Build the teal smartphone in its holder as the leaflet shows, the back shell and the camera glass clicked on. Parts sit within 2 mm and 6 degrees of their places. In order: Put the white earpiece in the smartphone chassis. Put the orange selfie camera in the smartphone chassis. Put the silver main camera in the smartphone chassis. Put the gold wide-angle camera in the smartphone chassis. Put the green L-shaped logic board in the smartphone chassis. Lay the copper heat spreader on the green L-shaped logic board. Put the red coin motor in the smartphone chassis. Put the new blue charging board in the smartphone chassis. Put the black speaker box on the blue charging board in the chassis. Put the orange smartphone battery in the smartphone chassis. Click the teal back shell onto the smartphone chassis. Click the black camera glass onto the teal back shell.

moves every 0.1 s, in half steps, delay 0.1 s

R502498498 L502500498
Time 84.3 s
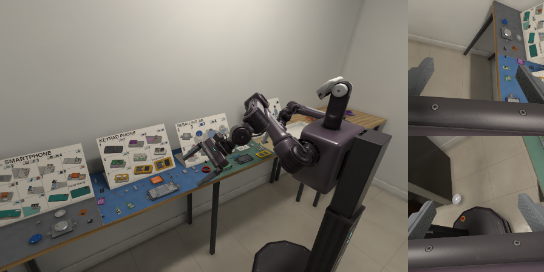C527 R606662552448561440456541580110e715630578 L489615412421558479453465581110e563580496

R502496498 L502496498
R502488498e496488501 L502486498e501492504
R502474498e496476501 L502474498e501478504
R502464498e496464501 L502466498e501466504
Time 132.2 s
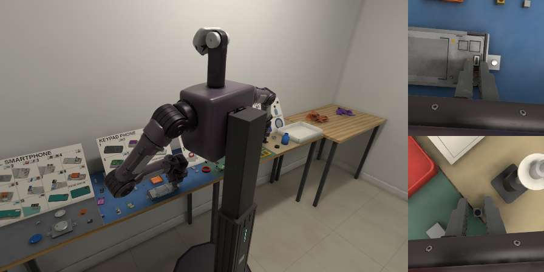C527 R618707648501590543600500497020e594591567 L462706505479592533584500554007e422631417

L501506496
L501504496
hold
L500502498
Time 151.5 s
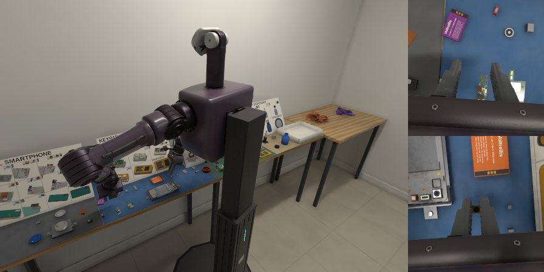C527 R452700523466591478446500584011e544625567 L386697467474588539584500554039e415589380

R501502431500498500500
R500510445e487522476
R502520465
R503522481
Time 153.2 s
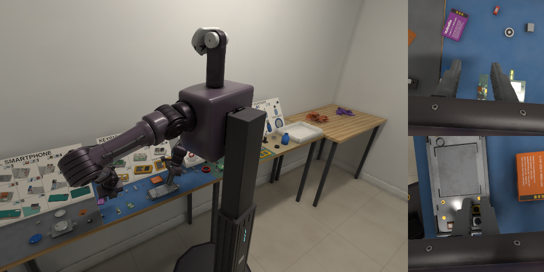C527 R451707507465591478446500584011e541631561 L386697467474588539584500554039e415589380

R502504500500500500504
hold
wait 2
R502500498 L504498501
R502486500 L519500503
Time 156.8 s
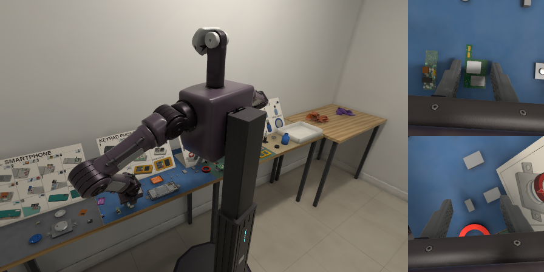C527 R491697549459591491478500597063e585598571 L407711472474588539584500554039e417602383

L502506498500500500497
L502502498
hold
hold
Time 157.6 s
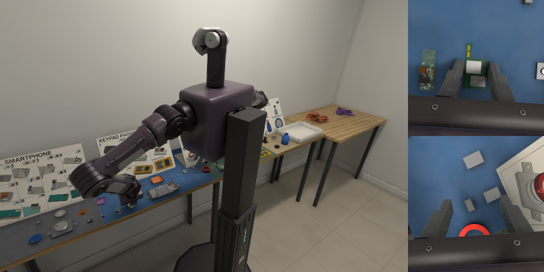C527 R491697550459591491478500597063e585598571 L407712472475588540584500554033e417602383

hold
L500500500500500500497
hold
L502500500
L502498498
L502486498
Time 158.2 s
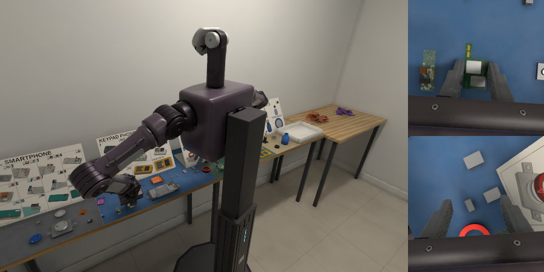C527 R491697549459591491478500597063e585598571 L407712472475588540584500554031e417602383

L502468500
R502498498 L505450503
L514440510
L544456527
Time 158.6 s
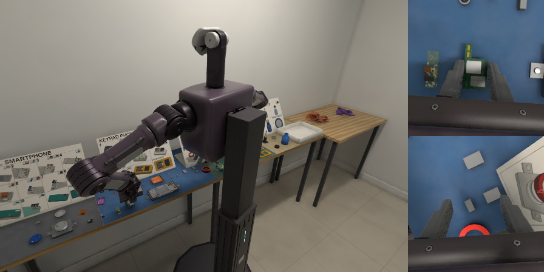C527 R491697549459591491478500597063e585598571 L408704472475588540584500554031e416596381

L576478547
L592492560
L597496563e508572541
L599498561
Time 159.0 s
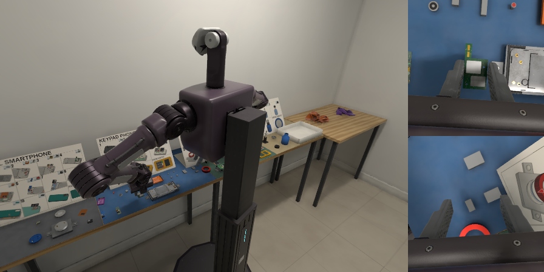C527 R491697549459591491478500597063e585598571 L424699483475588540584500554031e417608387

L594498560
L587500553
L578500547
L567502543
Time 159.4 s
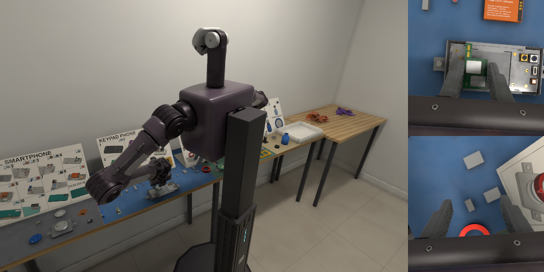C527 R491697549459591491478500597063e585598571 L444699496475588539584500554031e421623399

L557506534
L541514525
L527522515
L513524506
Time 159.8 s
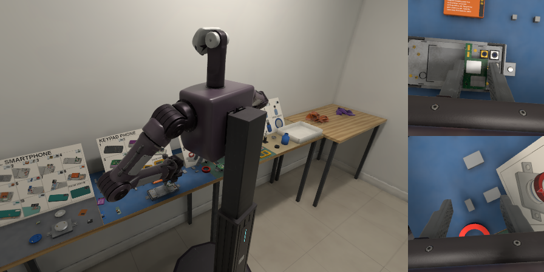C527 R492697550459591491478500597063e585598571 L455701503474588539584500554031e422629409

L504520497
L501510496
hold
hold
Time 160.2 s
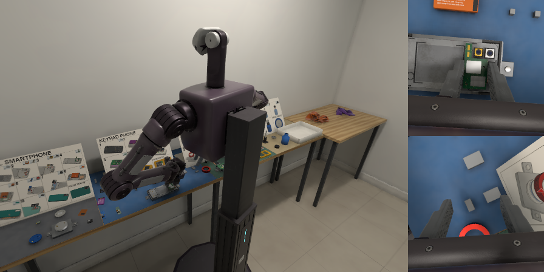C527 R492697549459591491478500597063e585598571 L456705504475588540584500554031e422630411

hold
L500504498
L500506498500502502500
L500506498
L500504498500500500500
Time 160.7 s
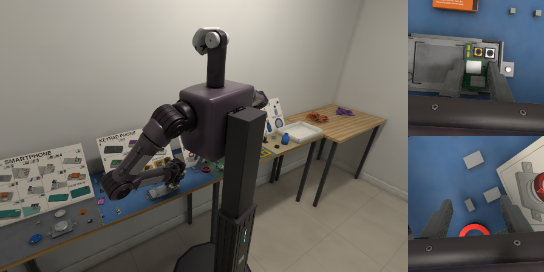C527 R492697549459591491478500597063e585598571 L456706504474588540584500554031e422630411

L501504496
L501504496
L500502498
hold
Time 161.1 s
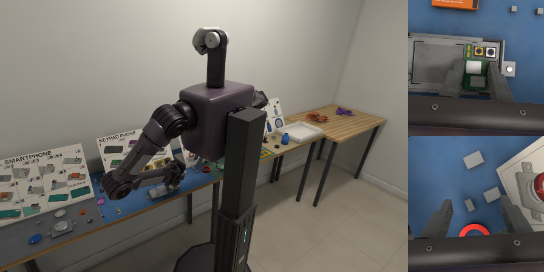C527 R492697549459591491478500597063e585598571 L456707504474588540584500554031e423630411

hold
L502500498500500500504
hold
hold
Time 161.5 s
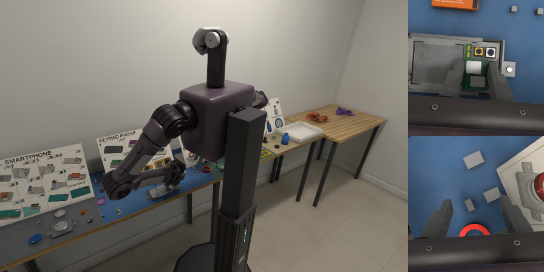C527 R492697549459591491478500597063e585598571 L456707504474588539584500554031e423630411

hold
hold
hold
L500498498
L500482498
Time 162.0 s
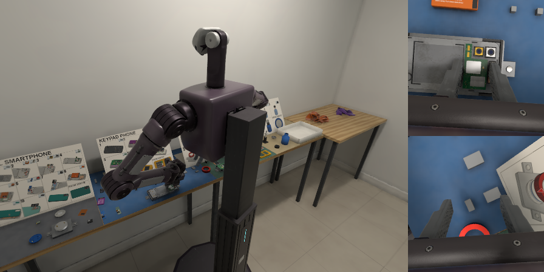C527 R492697549459591491478500597063e585598571 L456707504474588539584500554035e423630411

L497466494500500500504
L475464486500504500500
L447470477500506500500
L420482464500508498500
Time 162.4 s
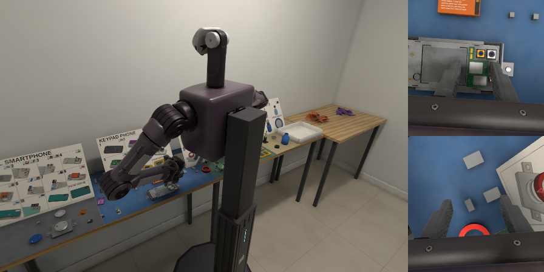C527 R492697550459591491478500597063e585598571 L452701502475588540585501552039e421626403

L400494453500512498500
L389500449498516498500
L387500450498518498500
L385500450498518498500
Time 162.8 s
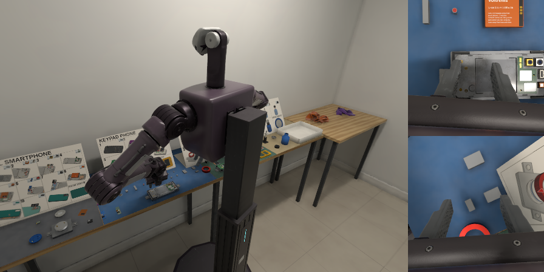C527 R491697549459591491478500597063e585598571 L429699493480589541590500543039e418612390

L387500450498518498500
L387498452498520498500
L387498452498520500500
L387498450498520500500
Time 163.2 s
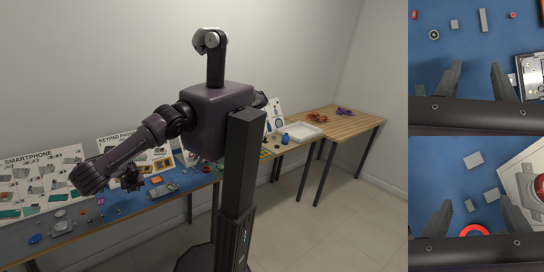C527 R491697549459591491478500597063e585598571 L404699482487590542596500530039e414599385

L387498450498518498500
L387498452498518498500
L390498453498518500500
L396500454498516500500
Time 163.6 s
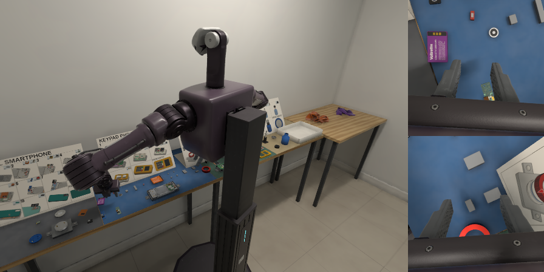C527 R491697549459591491478500597063e585598571 L378699471494591542599500515039e412596386

L405500459498512500500
L418500464498510500500
L431504468498508500500
L451518476498506500500
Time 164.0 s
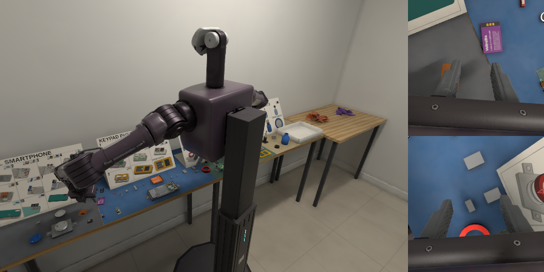C527 R491697549459591491478500597063e585598571 L357700462498591541600500506039e409600393

L471528487
L487528494500502502500
L499524496
L504514499
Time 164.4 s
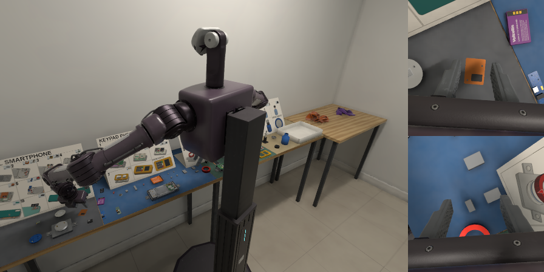C527 R491697549459591491478500597063e585598571 L351706460499591541600500503039e408604398

hold
hold
hold
hold
L502508500
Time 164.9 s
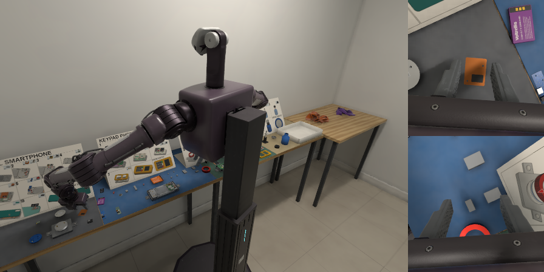C527 R491697549459591491478500597063e585598571 L351707460498591541600500503039e408604398

L502518500
L502518502
L502514502
L502510500498500500500
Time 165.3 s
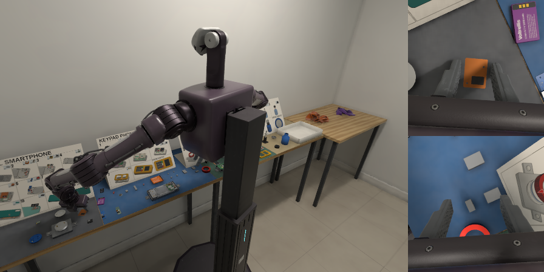C527 R491697549459591491478500597063e585598571 L351711460498591541600500503039e408606401

L502506500498500500497
L502500500500500500500
L502500498
hold
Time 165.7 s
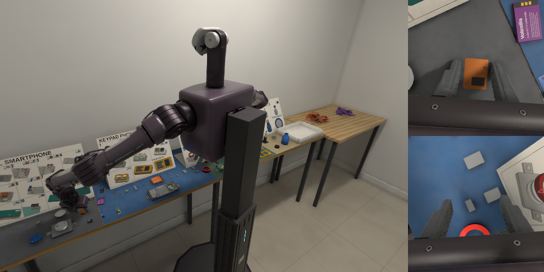C527 R491697549459591491478500597063e585598571 L351712460499591541600500503039e408607402

hold
L502500500500500500497
hold
L504500499500500500497
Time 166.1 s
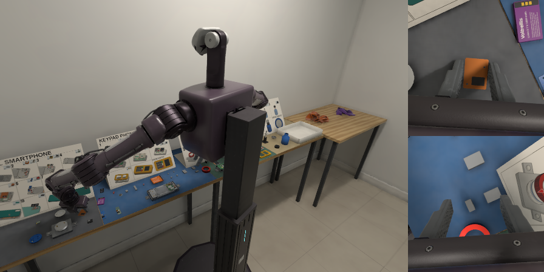C527 R491697549459591491478500597063e585598571 L351712460499591541600500503033e408607402

hold
L502500500500500500497
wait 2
L504496499
L504482499
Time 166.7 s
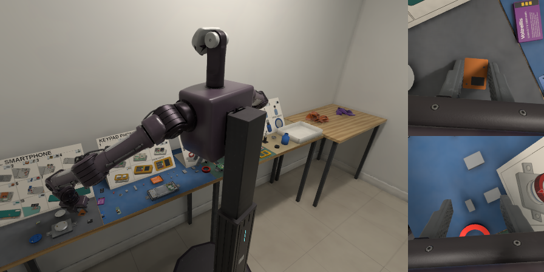C527 R491697549459591491478500597063e585598571 L351712460499591541600500503031e408607401

L504462499
L515444503500496500500
L532438510500494500500
L566458527500490500500
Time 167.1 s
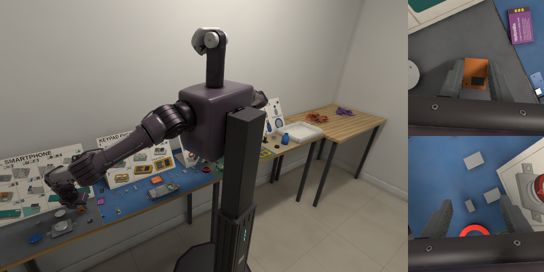C527 R491697549459591491478500597063e585598571 L353703461498591541600500505031e409601394

L599482543500488500500
L615494550500486500500
L617498550500484500500
L619500549500482500500
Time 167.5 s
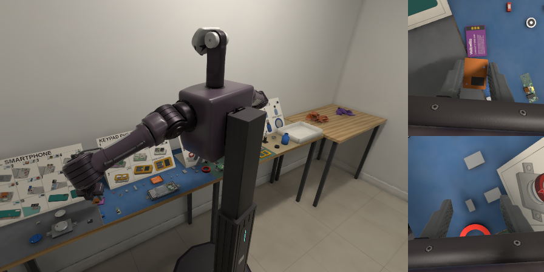C527 R491697549459591491478500597063e585598571 L374699470494592540599500515031e412597386

L619500549502480500500
L619498549502480500500
L619498549500482500500
L619500549500482500500
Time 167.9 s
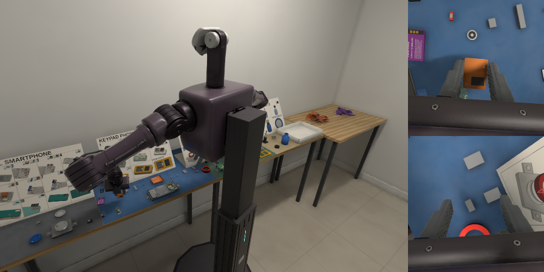C527 R491697549459591491478500597063e585598571 L401699481488591539595500530031e414602386

L619500547500480500500
L619500547500480500500
L617498548500482500500
L610500543500486500500
